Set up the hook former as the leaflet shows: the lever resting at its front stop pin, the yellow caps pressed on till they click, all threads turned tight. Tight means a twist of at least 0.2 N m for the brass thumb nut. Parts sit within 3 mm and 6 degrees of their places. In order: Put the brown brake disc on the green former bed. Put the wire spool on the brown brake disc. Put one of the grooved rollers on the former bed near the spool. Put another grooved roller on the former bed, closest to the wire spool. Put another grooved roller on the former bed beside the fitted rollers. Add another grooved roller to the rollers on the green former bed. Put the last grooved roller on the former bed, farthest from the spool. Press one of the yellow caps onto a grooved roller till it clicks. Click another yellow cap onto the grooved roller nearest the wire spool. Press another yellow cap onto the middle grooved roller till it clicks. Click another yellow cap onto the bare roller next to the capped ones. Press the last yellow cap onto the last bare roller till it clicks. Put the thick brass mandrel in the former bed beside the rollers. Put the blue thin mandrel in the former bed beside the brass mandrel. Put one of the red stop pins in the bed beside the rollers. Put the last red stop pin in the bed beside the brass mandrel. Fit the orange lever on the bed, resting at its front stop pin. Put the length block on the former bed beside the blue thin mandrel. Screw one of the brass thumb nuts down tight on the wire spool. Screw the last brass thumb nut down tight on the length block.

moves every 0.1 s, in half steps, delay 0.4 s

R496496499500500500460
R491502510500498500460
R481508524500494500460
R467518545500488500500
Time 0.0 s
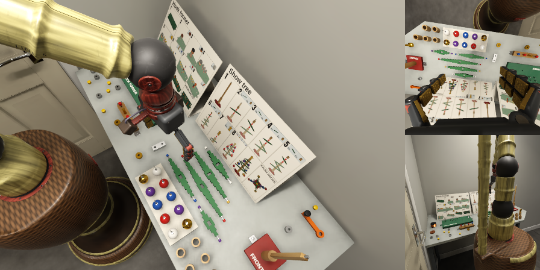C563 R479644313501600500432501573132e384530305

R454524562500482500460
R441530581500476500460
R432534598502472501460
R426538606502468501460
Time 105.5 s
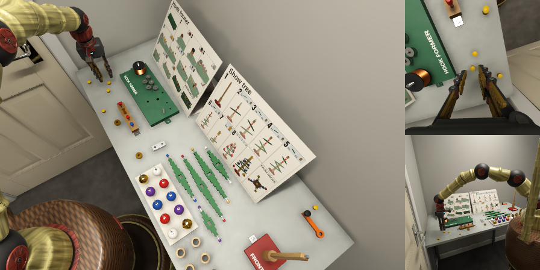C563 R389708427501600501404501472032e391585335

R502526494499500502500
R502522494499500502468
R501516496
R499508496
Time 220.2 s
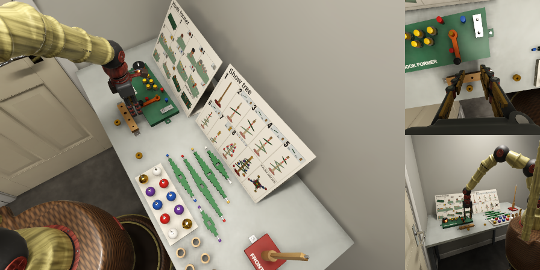C563 R426701376501600501539500408042e407556304

R485508494
R497504495
hold
R501498498
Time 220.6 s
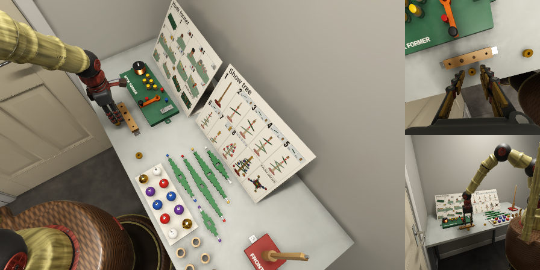C563 R411706373501600501532500405042e401557304

hold
hold
R499506498
R499518498
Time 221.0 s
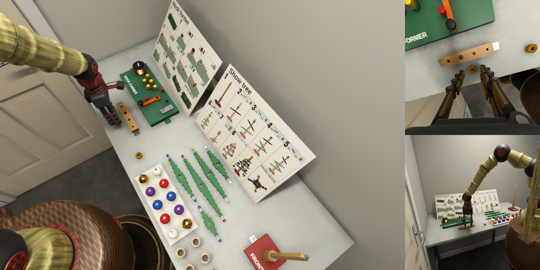C563 R410707372501600500532500405042e401557305

R499528496
R499528498
R499528498
R499524498502500501460
R499518496502500501460
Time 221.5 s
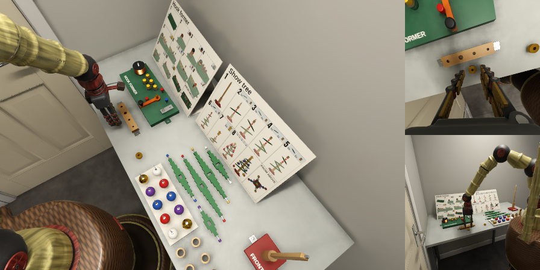C563 R409710372501600500532500405042e402559307

R501510496500502500460
hold
R501498498500500500463
hold
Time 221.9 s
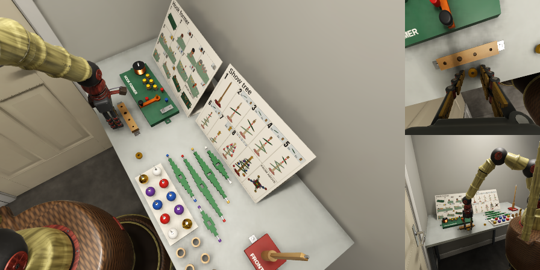C563 R409716372500600501532500405042e402563310

hold
hold
hold
R499480498
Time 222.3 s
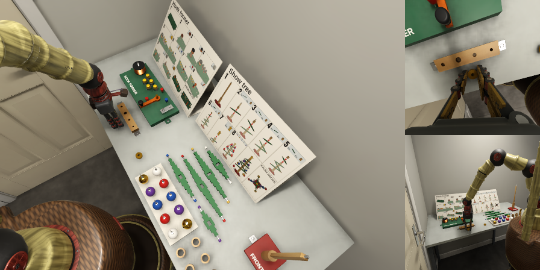C563 R409718372500600500532500405025e402563311

R500466500
R504452516
R509448534
R516444562
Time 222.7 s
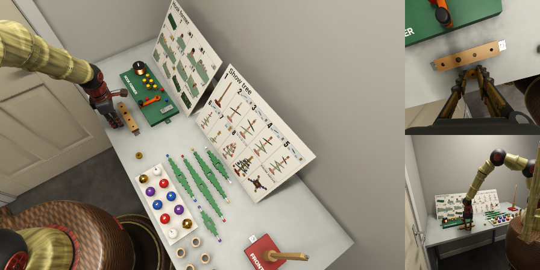C563 R409717372500600500532500405024e402563310

R519448582
R525452604
R529458622
R531464629
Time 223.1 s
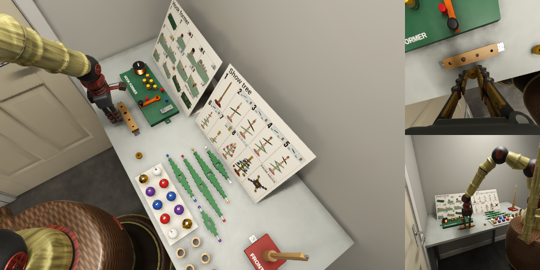C563 R411708377500600501532500405024e402560309

R532470631
R533476629504498499500
R532482625
R527490611
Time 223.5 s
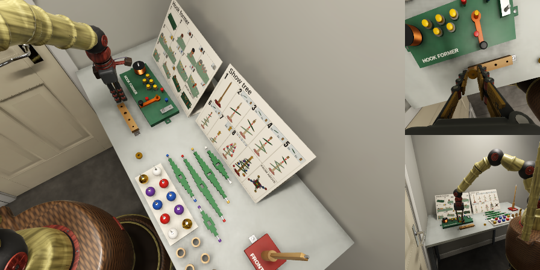C563 R416699401500600499532499405024e405567320

R523496591
R517500567
R511502544
R504502522
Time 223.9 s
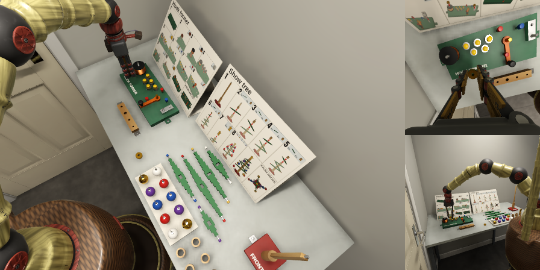C563 R423695428500600499533499405024e409584335

R501502504
hold
R499498496
hold
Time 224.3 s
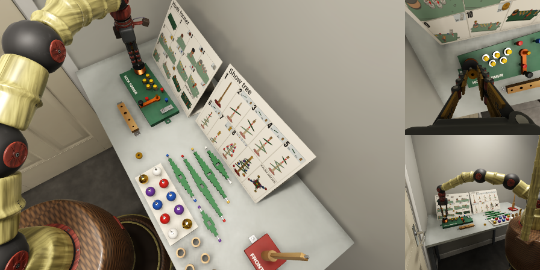C563 R426696442500600500533500405024e410596341

hold
hold
hold
R500494494
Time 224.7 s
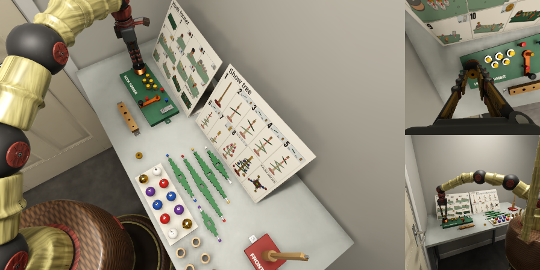C563 R426696442501600501533501405024e410596341

hold
hold
hold
hold
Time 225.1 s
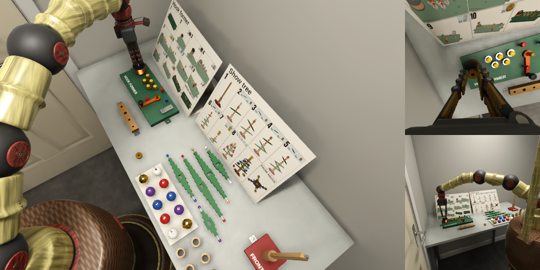C563 R426696442501600501533501405024e410596341

hold
R499496496
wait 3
R499496496
R499500496
R499502496
R499504496
R501504496
R501506496
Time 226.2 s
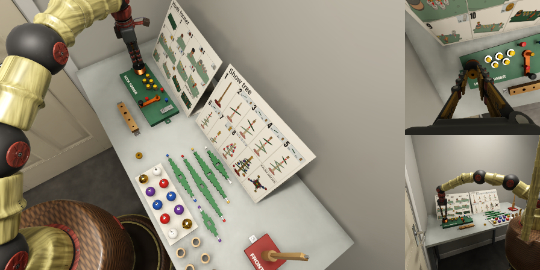C563 R426697442501600501533501405024e410596341

R499506496
R499506496
R499506496500500500500
R499506496
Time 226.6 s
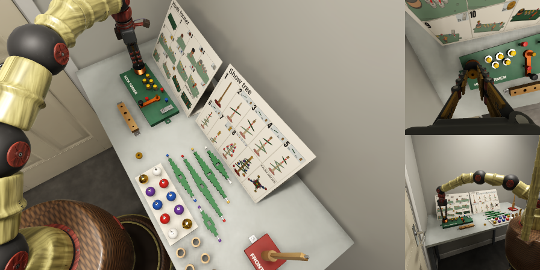C563 R426698442501600501533501405024e410597342

R499496496
hold
hold
hold
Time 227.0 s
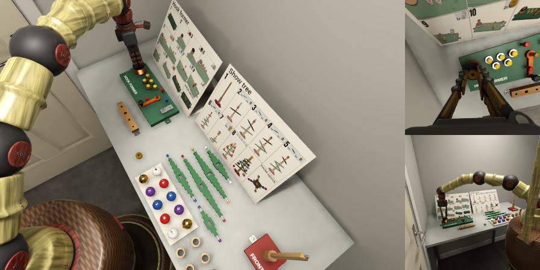C563 R426700442501600501533500405024e410598342

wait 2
R501496496500508500500
R501496496500546500500
R501496496500588500500
R501496496500608500500
R499496496500612500500
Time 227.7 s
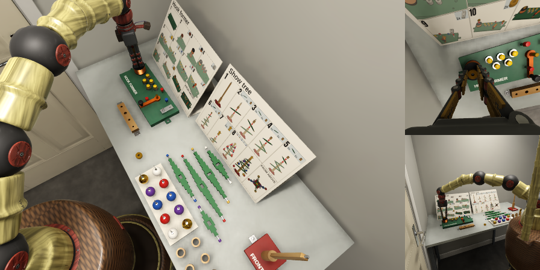C563 R426700442501600501532500405024e410598342

R499496496500612500500
R499496498500614500500
R499496498502614501500
R501496498502614499500
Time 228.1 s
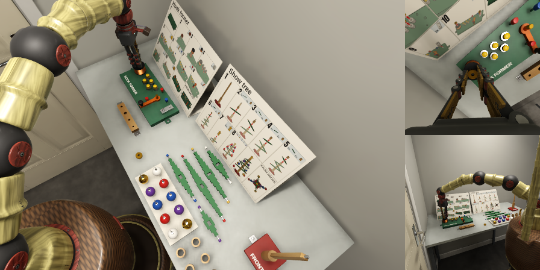C563 R426700442500600500471500404024e410598342

R501496498501612498500
R501496498500612500500
R501496498502614501500
R501496498502614499500
